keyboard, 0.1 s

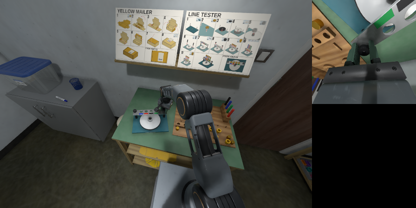R 67 660 535, 0 100 1, -88 0 48, 26. Base. Camera 774, 0 74 67, 100 0 0

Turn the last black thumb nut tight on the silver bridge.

> e12 x10
